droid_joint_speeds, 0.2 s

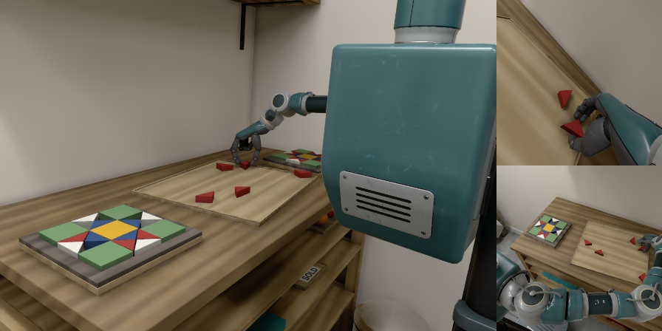R joints 79 58 -83 61 104 -50 -29, 673 -386 32, 4 1 -100, 90 43 4, 32, tips 15 23 124, 24 70 126, 6 70 126, -10 40 66, -21 39 60. Torso joints 629. Base. Camera -108 495 330, 64 -73 -26, -74 -67 5

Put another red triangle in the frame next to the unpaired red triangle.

[-0.01, 0.00, 0.00, 0.00, 0.00, 0.01, -0.01, 0.67, 0.000, 0.000, 0.000, 0.000, 0.000, 0.000, 0.000, 0.000, 0.000, 0.000, 0.000, 0.000, 0.000, 0.000, 0.000, 0.000, 0.000, 0.000, 0.00]
